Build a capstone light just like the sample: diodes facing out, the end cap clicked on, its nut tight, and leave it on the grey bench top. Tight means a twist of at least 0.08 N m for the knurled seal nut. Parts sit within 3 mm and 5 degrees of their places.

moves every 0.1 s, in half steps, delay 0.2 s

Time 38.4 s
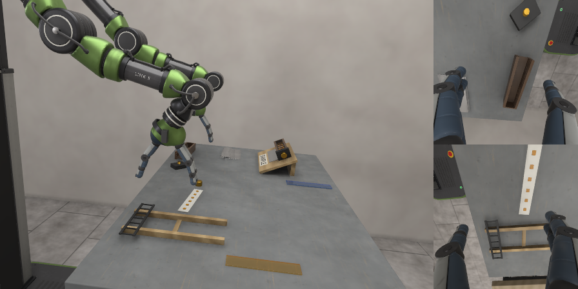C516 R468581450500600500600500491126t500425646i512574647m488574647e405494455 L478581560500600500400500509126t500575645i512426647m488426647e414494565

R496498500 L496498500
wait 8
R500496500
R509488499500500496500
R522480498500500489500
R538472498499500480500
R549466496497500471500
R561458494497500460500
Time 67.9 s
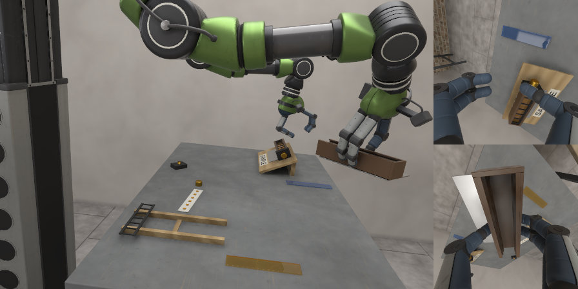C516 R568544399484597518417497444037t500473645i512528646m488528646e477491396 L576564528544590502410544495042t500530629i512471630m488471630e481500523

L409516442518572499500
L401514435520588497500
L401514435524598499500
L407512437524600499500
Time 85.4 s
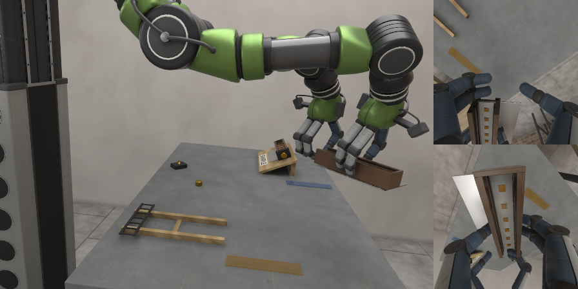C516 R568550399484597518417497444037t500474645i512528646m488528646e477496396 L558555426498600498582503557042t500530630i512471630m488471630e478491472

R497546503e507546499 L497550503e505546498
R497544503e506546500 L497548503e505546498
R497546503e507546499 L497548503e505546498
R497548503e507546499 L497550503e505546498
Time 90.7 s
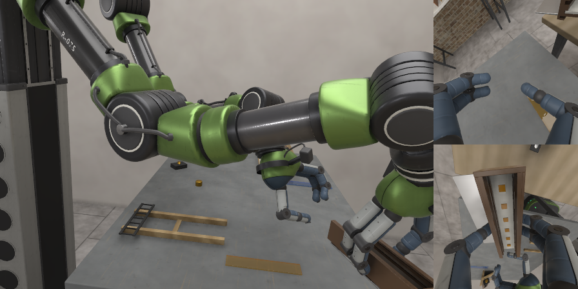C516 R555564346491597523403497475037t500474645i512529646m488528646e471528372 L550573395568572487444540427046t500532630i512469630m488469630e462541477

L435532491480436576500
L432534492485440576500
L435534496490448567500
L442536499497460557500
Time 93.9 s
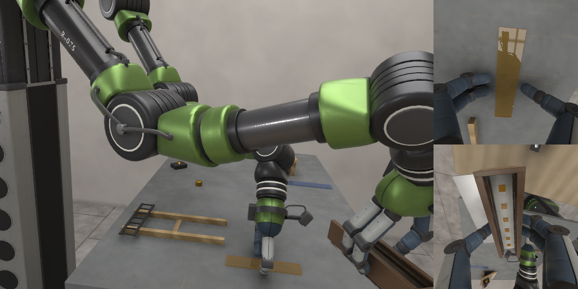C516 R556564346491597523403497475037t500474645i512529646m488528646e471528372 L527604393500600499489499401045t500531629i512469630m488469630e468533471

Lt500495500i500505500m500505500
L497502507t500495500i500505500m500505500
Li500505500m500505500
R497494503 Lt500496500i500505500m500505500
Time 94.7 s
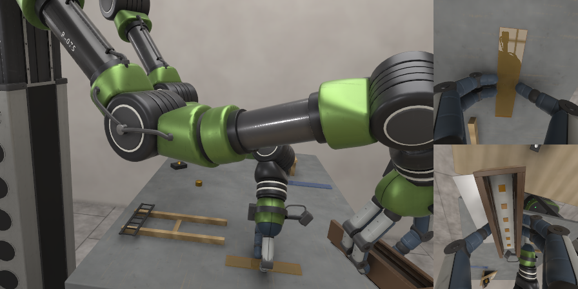C516 R555564346491597523403497475037t500474645i512529646m488528646e471528372 L527604393500600500489500401025t500523629i512481630m488481630e468533471

Lt500496501m500499500
Lt500498501
Lt500498499i500504499m500504499
Lt500496497i500507497m500507497
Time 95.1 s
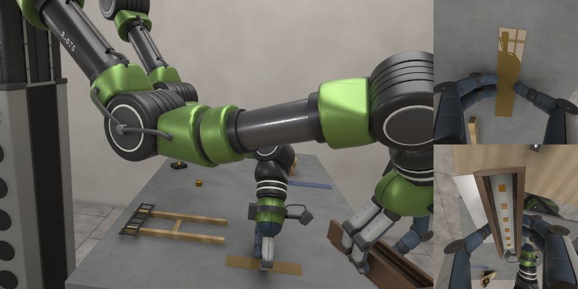C516 R555564346491597523403497475037t500474645i512529646m488528646e471528372 L527604393500600499489499401023t500520629i512480631m488480631e468533471

Lt500493495i500509496m500509496
L496502505t500492496i500508497
L497496503
L497488503m500507497
L497480503i500507497
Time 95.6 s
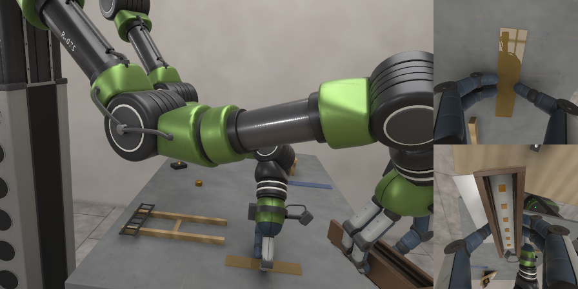C516 R555564346491597523403497475037t500474645i512529646m488528646e471528372 L527604393500600500489500401023t500521629i512481630m488481631e468533471

L497472503
L497464503
L499456504
L506448500494500493500
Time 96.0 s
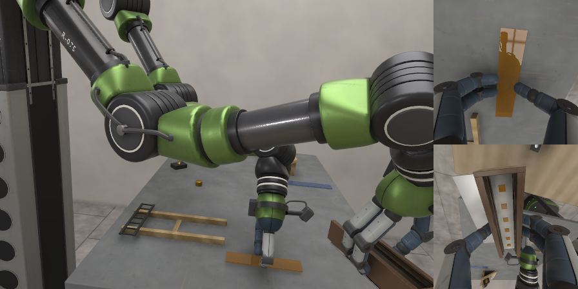C516 R556564346491597523403497475037t500474645i512529646m488528646e471528372 L527601393500600500489500401022t500521629i512481630m488481631e468534472

Ri500476492m500478494 L518442499489500485500
L531436504486510471500
L543432511490522455500
L547436517498540439500
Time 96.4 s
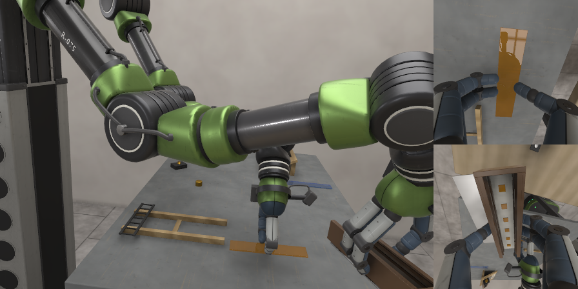C516 R555564346491597523403497475037t500474645i512529646m488529646e471528372 L529593393505600496489497401022t500521629i512481630m488481631e467536473

L548442519506554425500
L544450520514562422500
L540450518521566420500
L535452516527566422500
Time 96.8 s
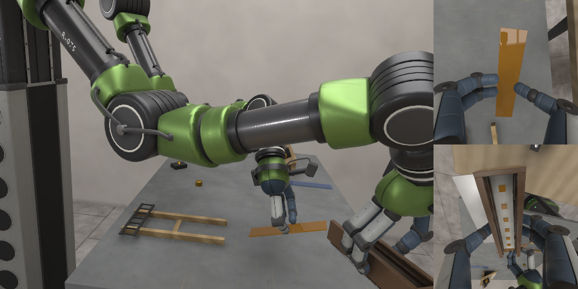C516 R555564346491597523403497475037t500474645i512529646m488529646e471528372 L539582395539592489465504406022t500521629i512481630m488481631e463541477

L531452514530566424500
L526454515532566425500
L525454514535568428500
L519458516541568430500
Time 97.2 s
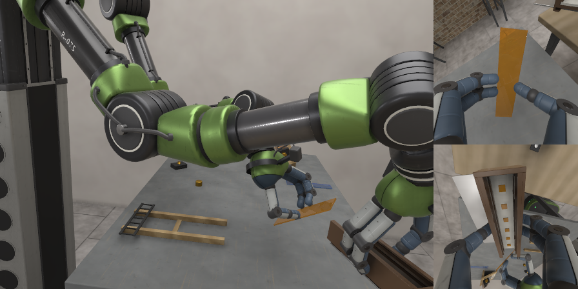C516 R555564346491597523403497475037t500474645i512529646m488529646e471528372 L546573397570568480441539429022t500521629i512481630m488481631e458545481

L517460516544568434500
L511466515548568435500
L511466515550568438500
L509470516553570442500
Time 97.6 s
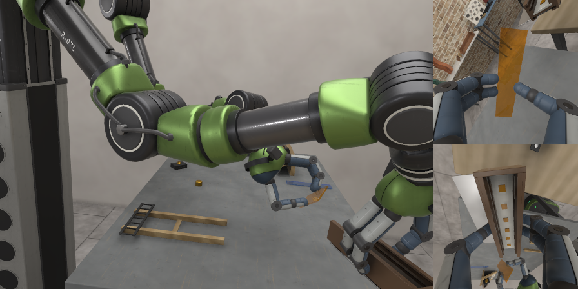C516 R555564346491597523403497475037t500474645i512529646m488529646e471528372 L550566399581543461444576468022t500521629i512481630m488481631e455548485

L508472518556568445500
L505476519559568448500
R498492506 L503480520563568450500
R504490517 L502482522565568455500
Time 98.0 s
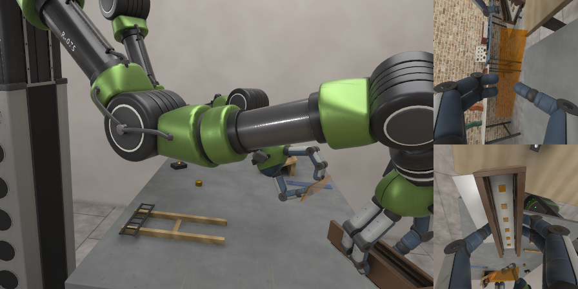C516 R555564346491597523403497475037t500474645i512529646m488529646e471528372 L552561401573531440471595514022t500521629i512481630m488481631e454550488

R512488535500498500500 L501486524568570458500
R524484559501496498500 L501490529571568464500
R532480582501492498500 L502494533574568467500
R542476605501488496500 L500494537574568471500
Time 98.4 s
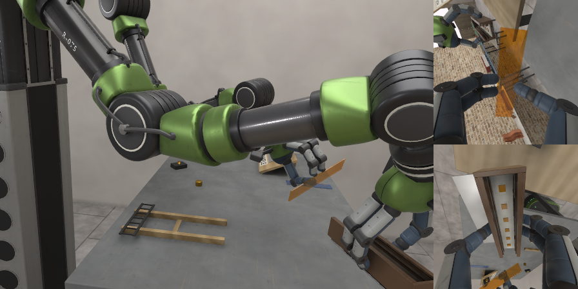C516 R557563349491597523403497475037t500474645i512529646m488529646e471528373 L552558404555540427510584554022t500521629i512481630m488481631e456549489

R547474620501484496500 L501496541576568477500
R550472623501482496500 L499498545578568482500
R548472618501482496500 L501498552581566487500
R543474603501486498500 L501494556583564492500
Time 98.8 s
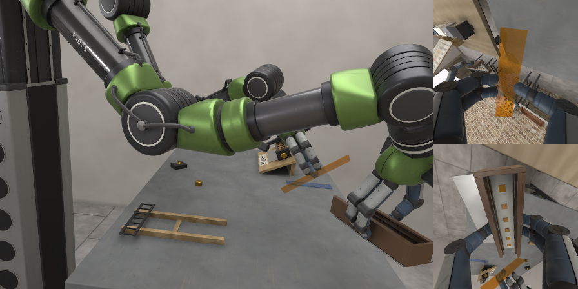C516 R564560366491597523405499468037t500474645i512529646m488529646e475528380 L552559410534565432549550572022t500521629i512481630m488481631e461546486

R533478589501490498500 L501494563585564497500
R525482568 L503488564585562504500
R517486550 L505486562580556510500
R508490529 L514480546566544513500
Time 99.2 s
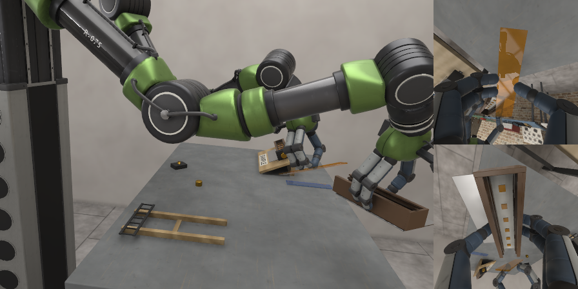C516 R572557383490597522408499460037t500474645i512529646m488529646e480525387 L553559420516591461577513562022t500521629i512481630m488481631e467541482

R503492514 L517482528551530514500
L515486506530518512500
L509492493516508509500
L503496493507504505500
